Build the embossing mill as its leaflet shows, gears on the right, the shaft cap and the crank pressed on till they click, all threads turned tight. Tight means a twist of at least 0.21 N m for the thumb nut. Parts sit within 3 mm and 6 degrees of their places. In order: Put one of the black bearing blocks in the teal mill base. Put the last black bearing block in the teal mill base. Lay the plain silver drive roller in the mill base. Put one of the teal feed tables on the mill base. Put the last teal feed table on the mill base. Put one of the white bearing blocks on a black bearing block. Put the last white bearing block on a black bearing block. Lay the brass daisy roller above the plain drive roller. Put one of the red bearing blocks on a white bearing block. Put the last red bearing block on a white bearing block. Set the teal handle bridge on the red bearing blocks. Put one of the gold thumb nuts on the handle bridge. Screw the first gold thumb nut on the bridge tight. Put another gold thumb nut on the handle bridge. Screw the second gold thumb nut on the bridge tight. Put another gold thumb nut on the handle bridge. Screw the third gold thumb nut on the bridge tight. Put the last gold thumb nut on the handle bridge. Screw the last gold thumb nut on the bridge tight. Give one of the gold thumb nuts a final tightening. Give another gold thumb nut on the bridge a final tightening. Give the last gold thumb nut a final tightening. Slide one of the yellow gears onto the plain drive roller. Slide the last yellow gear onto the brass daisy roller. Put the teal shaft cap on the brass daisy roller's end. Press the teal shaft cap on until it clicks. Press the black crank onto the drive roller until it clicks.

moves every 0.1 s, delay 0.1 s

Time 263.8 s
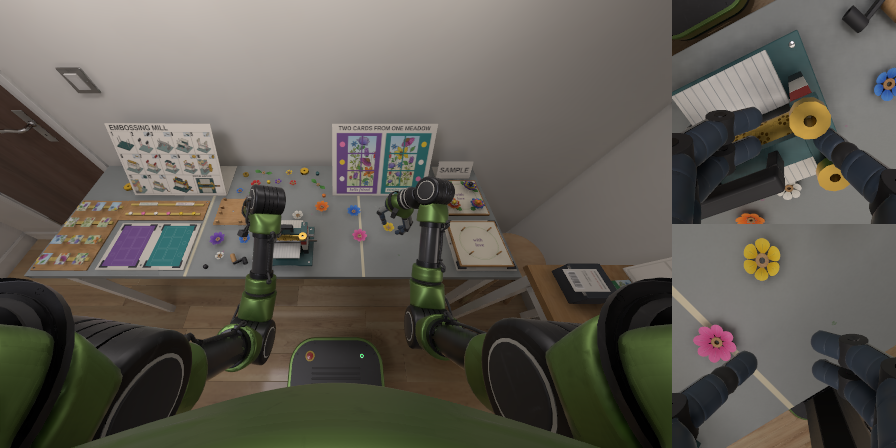C558 R547667353500600500583500445039t500472646i512527647m488528647e555653268 L442665344500600500414500550037t500530647i512476647m488477646e446654262 E500557

L514499483t500494499
L508500478t500493498
L499500476t500493498
L489500475t500494499
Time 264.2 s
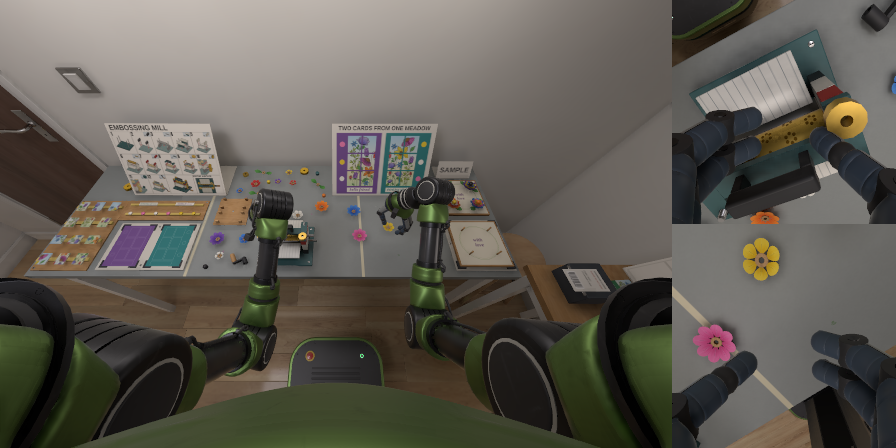C558 R547667353500600500583500445039t500472646i512527647m488528647e555653268 L445665339500600500414500551030t500523645i512476647m488477646e445655258 E500557

L481500483
L477500492t500501501
L479500503t500503501
L482501510t500505501
